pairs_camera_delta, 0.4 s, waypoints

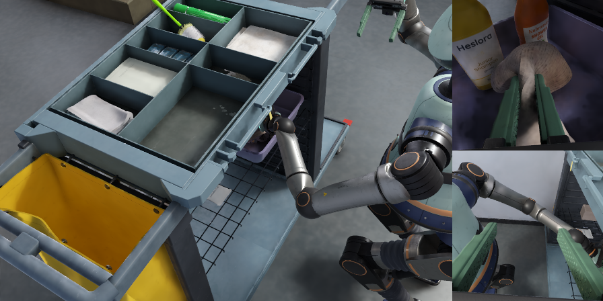R 427 -331 1289, -41 89 -22, -85 -28 44, 80. L 104 -129 1643, -35 -26 90, 89 -39 24, 17. Camera 1904, -11 -66 -74

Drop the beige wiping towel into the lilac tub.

L: position x=-1 y=+0 z=+0 grip=+40
